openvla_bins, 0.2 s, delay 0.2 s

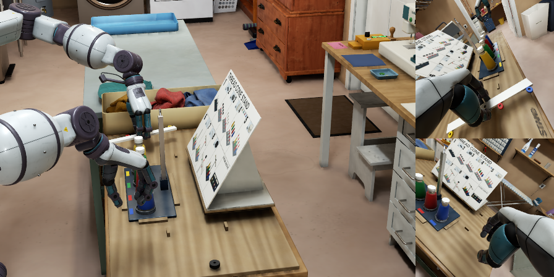R -196 148 1605, 1 91 41, 93 -16 33, 33, tips 21 31 153, 33 84 154, 9 85 154. L -233 -16 2241, 4 91 41, -48 -34 81, 16, tips 21 -36 153, 33 -72 155, 10 -73 154. Base. Camera 971, -2 -91 -41

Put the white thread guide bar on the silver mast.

128 128 128 128 128 128 70 128 128 128 128 128 128 128 128 128 136 111 95 128 128 128 2 128 128 128 128 128 128 128 128 128 128 128 128
